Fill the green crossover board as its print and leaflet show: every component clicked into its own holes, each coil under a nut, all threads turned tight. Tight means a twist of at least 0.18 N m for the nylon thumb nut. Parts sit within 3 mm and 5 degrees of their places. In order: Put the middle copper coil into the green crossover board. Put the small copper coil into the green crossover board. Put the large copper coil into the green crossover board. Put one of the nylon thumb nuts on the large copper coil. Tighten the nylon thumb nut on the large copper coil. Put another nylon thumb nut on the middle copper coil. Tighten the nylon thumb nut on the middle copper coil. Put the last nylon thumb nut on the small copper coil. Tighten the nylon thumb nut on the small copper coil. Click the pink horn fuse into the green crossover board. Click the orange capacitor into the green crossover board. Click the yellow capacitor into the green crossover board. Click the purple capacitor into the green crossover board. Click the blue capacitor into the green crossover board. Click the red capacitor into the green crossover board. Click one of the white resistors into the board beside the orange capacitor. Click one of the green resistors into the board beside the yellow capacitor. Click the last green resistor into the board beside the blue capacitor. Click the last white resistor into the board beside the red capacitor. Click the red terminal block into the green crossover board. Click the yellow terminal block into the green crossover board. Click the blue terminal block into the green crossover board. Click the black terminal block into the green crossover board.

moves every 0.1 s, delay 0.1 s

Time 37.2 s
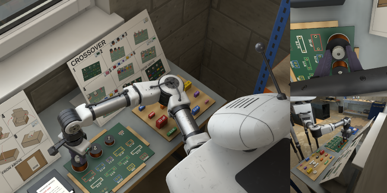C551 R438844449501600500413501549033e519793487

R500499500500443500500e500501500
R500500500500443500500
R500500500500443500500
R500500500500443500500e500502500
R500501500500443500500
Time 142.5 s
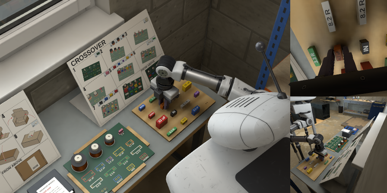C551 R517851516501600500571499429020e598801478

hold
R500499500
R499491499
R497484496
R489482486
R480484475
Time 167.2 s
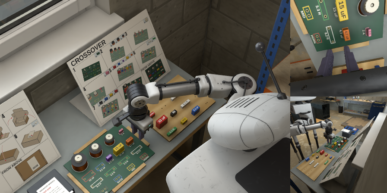C551 R492840472500600500430500571025e580789486

R546501530e544507476
R546500530e542504474
R546500530
R546500530
R546501530e530505474
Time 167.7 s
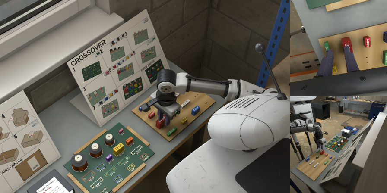C551 R519840489500600500430500571025e604793473

R546501529e526503475
R546500529e523503476
R543501527e519504479
R538502524e513504484
R528504518e509503489
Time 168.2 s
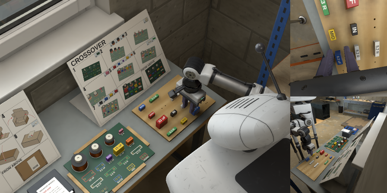C551 R542840504500600500430500571025e618796460

R518507511
R509508506
R503508502
R500505501
hold
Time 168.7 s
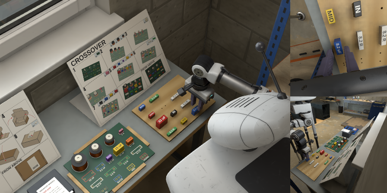C551 R549844509500600500430500571025e621798456

hold
hold
R499507499
R499513499
R500515499
R500512500
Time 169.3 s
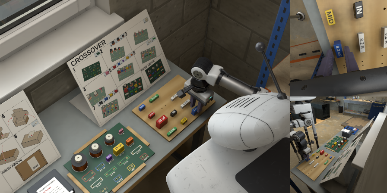C551 R549847509501600500430500571025e621800456

R500508500
hold
hold
R500499500500500500475
hold
R500500500
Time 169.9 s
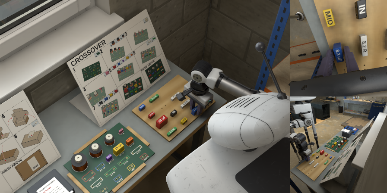C551 R549850508500600500430500571025e621802456

hold
R500498500
R499489499
R496479497e499487503
R487474491
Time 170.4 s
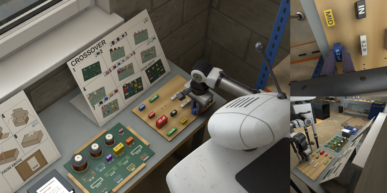C551 R548848508500600500430500571015e621801456

R475475484
R464484477e488488515
R458493472e483489519
R455497470
R454499470
